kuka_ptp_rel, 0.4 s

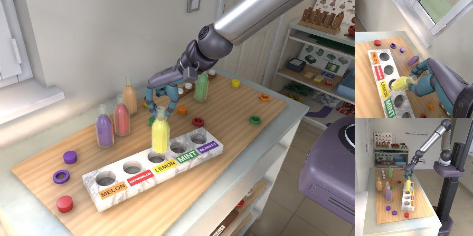R joints -38 26 -19 114 -112 -11 113, 507 209 1051, -1 0 -100, 90 44 -1, 15, tips 15 31 124, 24 62 126, 7 59 125, -10 42 56, -22 42 51. Torso joints 791. Base. Camera 86 649 1491, 51 -62 -60, -73 -68 7

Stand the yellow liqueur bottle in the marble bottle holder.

PTP_REL {A1 4.93, A2 0.97, A3 6.33, A4 0.00, A5 3.51, A6 2.66, A7 -4.93}
GRIP(0.4)
